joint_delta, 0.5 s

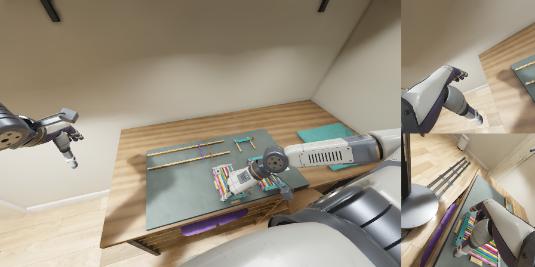R joints 4 92 -45 135 91 -31 -50, 269 -253 854, 0 0 -100, 19 98 0, 71, tips 15 -12 123, 15 105 124, 6 43 74, -10 41 65, -21 39 60. L joints 89 55 -80 118 61 -82 64, 546 201 1069, 0 0 -100, -100 0 0, 96, tips 15 12 123, 21 -106 124, 4 -106 125, -13 -107 122, -28 -104 102. Torso joints 717. Base. Camera 123 -34 1430, 64 -30 -71, -42 -91 0

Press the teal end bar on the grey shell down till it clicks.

R503501503504501496506482t500512501i500488501m500500500r500499501l500500500 B500500500
